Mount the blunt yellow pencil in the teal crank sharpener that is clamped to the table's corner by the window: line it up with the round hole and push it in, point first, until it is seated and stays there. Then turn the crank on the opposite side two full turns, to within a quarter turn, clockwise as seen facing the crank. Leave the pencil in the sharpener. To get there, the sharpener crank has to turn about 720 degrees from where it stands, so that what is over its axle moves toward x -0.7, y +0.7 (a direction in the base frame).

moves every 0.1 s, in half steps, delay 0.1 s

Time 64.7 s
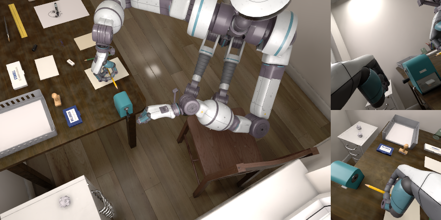C562 R455767433548587496420542457000t525544633i528565636m509555583e464737558 L496767370435573481565567535000t529446600i526440654m508446593e654791382

hold
hold
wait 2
R504500490498500500500
R505500481
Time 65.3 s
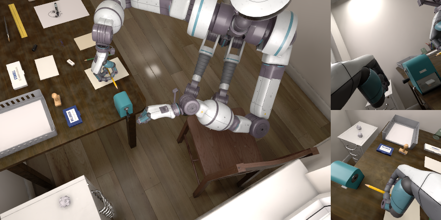C562 R455767432548587496420542457000t525544633i528565636m509555584e464737557 L497767370435573481565567535000t529446600i526440654m508446593e654791382

R506500475496498499500
R506500475496498497500
R506500477496498497500
R506498479
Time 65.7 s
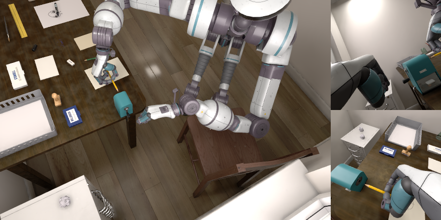C562 R456767427550587495421543455000t525544633i528565636m509555584e462735554 L496767370435573481565567535000t529446600i526440654m508446593e654791382

R507498481498500500500
R509500483498500500500
R509500485
R507500485
